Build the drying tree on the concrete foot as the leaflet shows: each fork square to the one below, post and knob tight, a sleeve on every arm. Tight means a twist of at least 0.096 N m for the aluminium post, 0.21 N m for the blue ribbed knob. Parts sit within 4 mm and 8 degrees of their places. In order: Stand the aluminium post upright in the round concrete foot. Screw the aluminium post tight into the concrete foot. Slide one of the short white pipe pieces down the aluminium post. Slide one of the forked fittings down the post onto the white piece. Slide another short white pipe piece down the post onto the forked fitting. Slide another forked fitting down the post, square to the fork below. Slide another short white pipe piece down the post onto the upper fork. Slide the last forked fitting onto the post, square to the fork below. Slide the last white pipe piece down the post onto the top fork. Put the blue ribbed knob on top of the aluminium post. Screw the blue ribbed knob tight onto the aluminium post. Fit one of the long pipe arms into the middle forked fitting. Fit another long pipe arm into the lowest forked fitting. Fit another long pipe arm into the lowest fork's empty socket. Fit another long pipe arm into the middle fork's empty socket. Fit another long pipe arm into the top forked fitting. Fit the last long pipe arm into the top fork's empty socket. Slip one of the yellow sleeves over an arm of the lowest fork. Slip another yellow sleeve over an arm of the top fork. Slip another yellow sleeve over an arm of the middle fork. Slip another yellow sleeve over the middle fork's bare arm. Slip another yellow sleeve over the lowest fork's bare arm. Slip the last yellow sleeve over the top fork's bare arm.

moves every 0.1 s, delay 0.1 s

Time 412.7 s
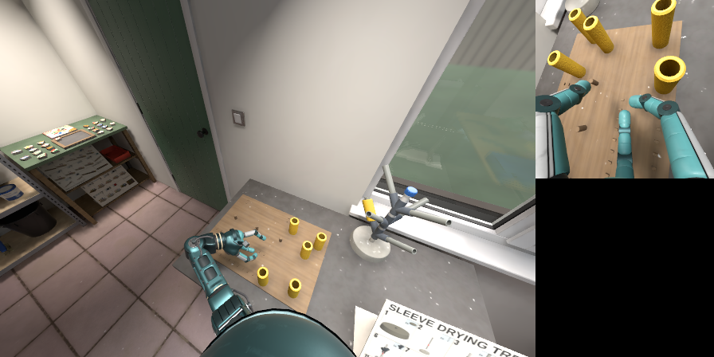C543 R484686330572569502450554432048t500436653i514508652m486508653e476645267 E508543

R485514465473481480500
R491515465474481479500
R497516466474482479500
R503514470477484479500
R507512475480487481500
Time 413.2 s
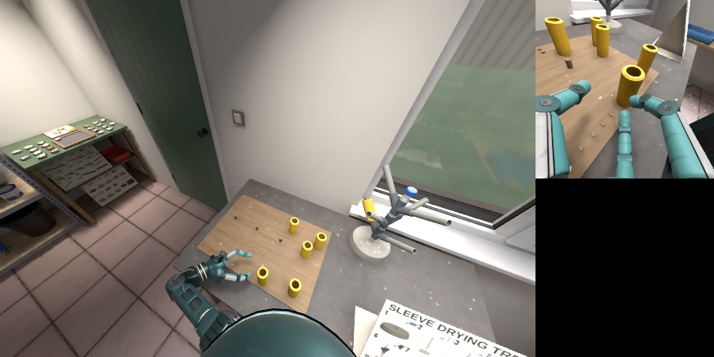C543 R479693311593535505497521402048t500436653i514508652m486508653e474647258 E508543

R507509482485491486500
R506506489491494491500
R503503496496497496500
R501501499499499499500
R500500500
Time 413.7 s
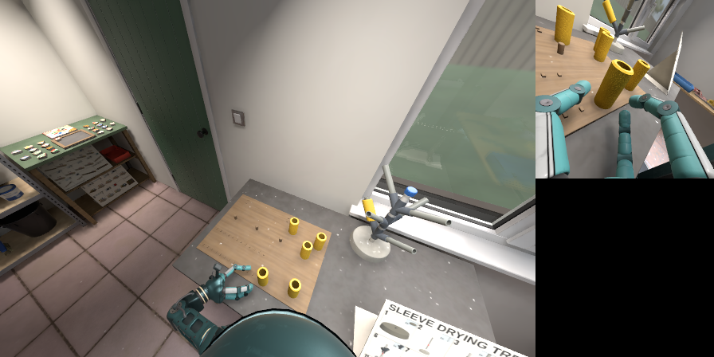C543 R482696304598517513513500401048t500436653i514508652m486508653e476648254 E508543

hold
hold
R506501501
R514502503500501500500
R522504504
